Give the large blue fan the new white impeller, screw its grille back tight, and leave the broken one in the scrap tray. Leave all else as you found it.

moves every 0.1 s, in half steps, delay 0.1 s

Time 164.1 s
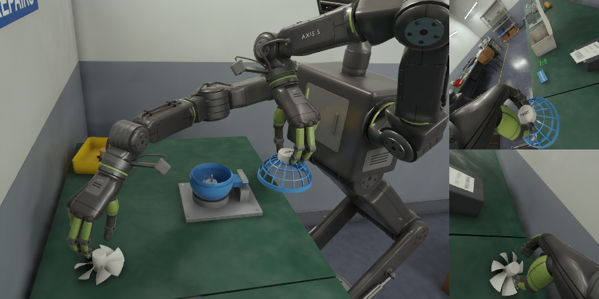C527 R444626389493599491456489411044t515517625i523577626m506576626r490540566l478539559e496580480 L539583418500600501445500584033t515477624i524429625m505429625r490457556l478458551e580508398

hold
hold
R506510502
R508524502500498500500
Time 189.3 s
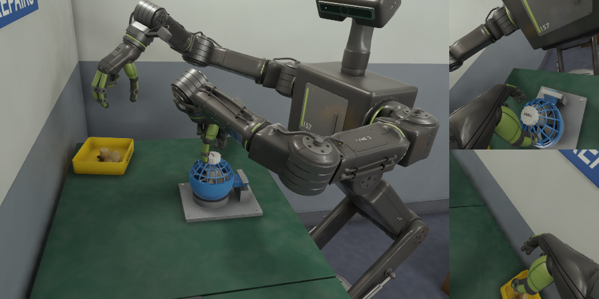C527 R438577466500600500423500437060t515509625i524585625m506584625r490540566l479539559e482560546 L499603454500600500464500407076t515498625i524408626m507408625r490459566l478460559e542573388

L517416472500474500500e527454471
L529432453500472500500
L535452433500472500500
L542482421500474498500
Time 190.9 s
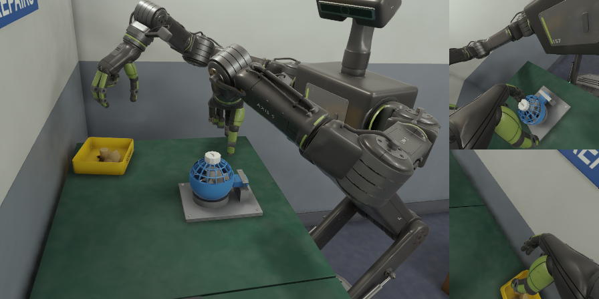C527 R438577466500600500423500437060t515509625i524585625m506584625r490540566l479539559e482560546 L509586434500600500500500400080t515501624i524406625m506406625r490459566l479460560e562563369

hold
hold
hold
hold
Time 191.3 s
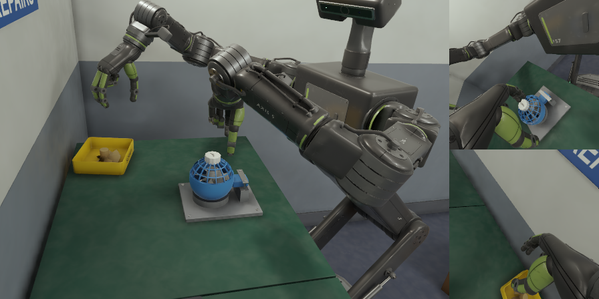C527 R438577466500600500423500437060t515509625i524585625m506584625r490540566l479539559e482560546 L509586434500600500500500400080t515501624i524406625m506406625r490459566l479460560e562563369

done
